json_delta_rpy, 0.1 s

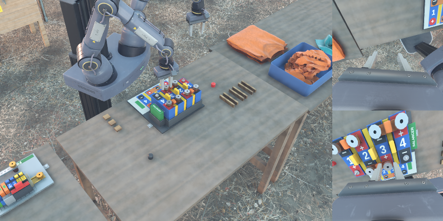R 410 -74 153, 0 0 -100, -55 -83 0, 32. L 372 330 217, 0 0 -100, -63 -77 0, 58. Base. Camera 992 -1107 1213, -34 60 -72, 87 49 0

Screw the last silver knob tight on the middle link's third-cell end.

{"right": {"position": {"x": 0.5, "y": 0.7, "z": -0.9}, "rotation": {"roll": 0.0, "pitch": 0.0, "yaw": 11.8}}}
